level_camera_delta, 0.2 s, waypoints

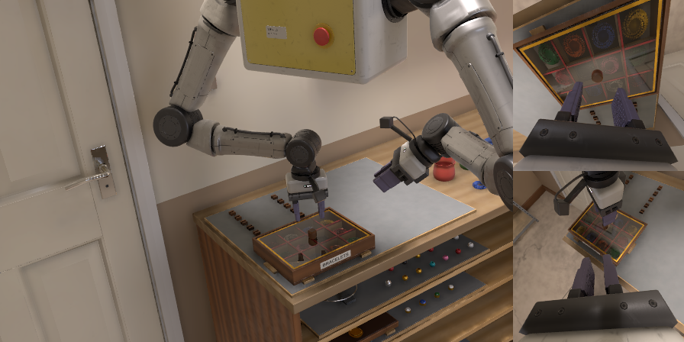R 220 641 1230, -74 64 19, 25 0 97, 18. L 50 746 1302, 0 100 0, -100 0 -4, 48. Base. Camera 864, -5 43 90, 99 11 0

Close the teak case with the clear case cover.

R500500500 L494472511500500500512 B500500500
